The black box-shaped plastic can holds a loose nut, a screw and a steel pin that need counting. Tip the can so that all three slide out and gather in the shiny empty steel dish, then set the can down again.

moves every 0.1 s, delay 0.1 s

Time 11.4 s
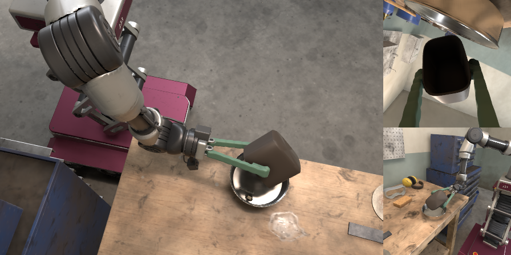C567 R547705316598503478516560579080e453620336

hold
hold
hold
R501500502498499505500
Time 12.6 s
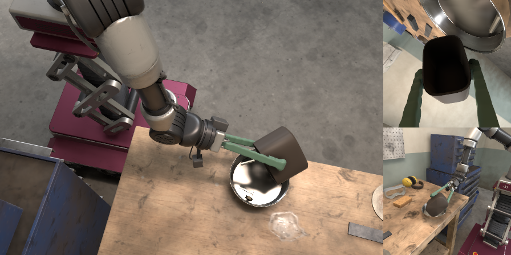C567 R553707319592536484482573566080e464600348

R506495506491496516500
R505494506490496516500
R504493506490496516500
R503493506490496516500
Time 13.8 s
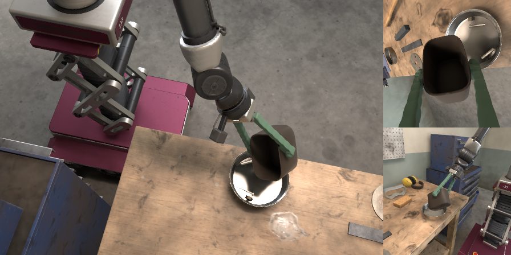C567 R546701318553579470423560523080e476575378

R456500477488496514500
R453501475487496514500
R451502473487496514500
R452503472487496513500
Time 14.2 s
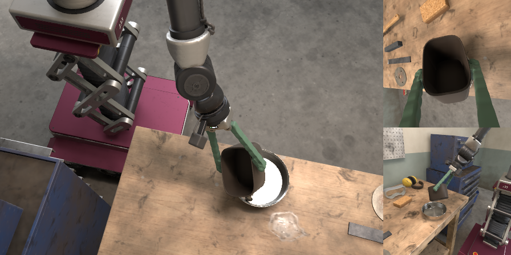C567 R528701308538582458411545508080e479574384

R450504471486496513500
R451505470486496513500
R453507471485496512500
R455511472485496512500
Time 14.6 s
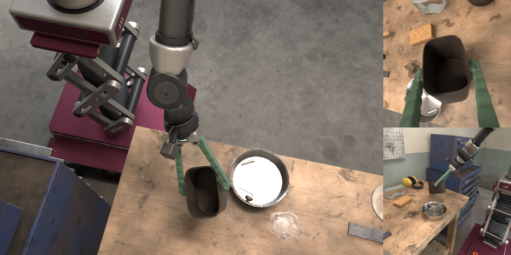C567 R507702296526579445404528494080e490582388

R459514473485497512500
R465518476485497511500
R472521482487497510500
R481524489491498507500
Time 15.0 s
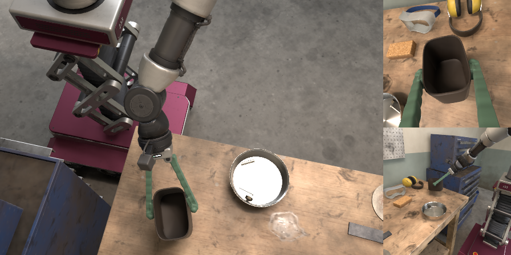C567 R490708284517570430401508485080e505604389

R490525495495499503500e516550504
R495521499e511536505
R498516500
R499508501
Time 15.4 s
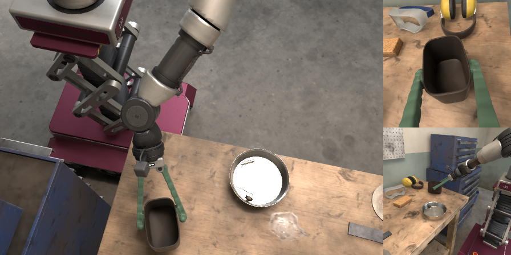C567 R485718281514564425402500482080e512625389

hold
hold
R498500500
R498500500500500500516
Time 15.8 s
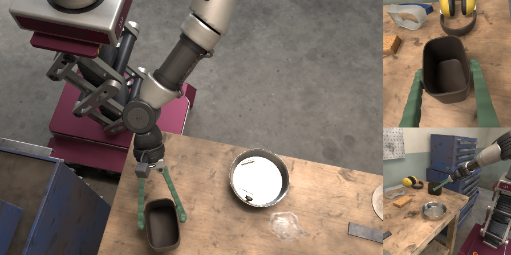C567 R485720281514564425402500482080e513627389

hold
hold
hold
R498498501
R497487509
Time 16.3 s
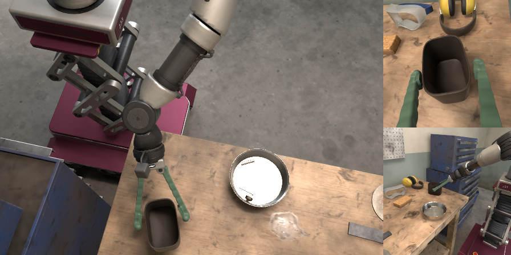C567 R484721281514564424402500482096e513627389

R495474518
R493462525
R493457527
R493461523
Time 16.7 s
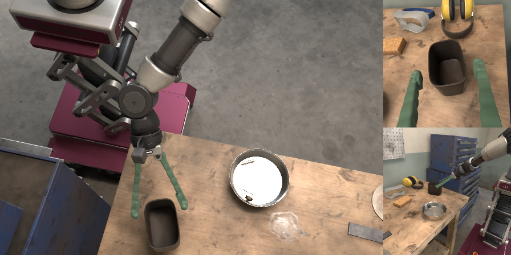C567 R483710288514564424402500482096e513617395

R494467518
R496480510
hold
hold
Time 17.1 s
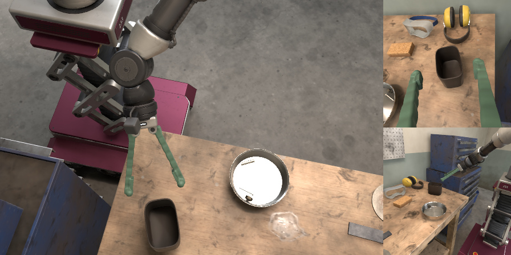C567 R482697296514564425402500482096e510602402

hold
hold
hold
R498499500
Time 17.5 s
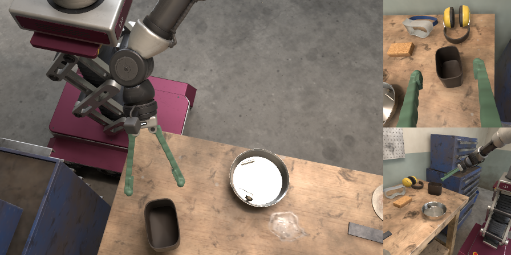C567 R482697296514564425402500482096e510602402

hold
R498499500
hold
hold
hold
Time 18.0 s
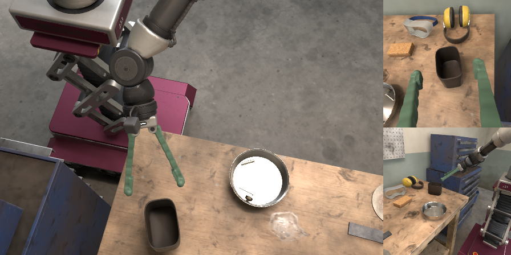C567 R482697296514564425402500482096e509602402

hold
hold
hold
hold
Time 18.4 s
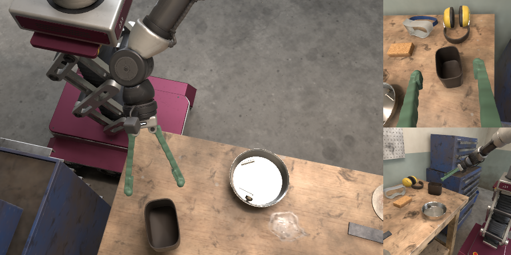C567 R482697296514564425402500482096e509602402

done
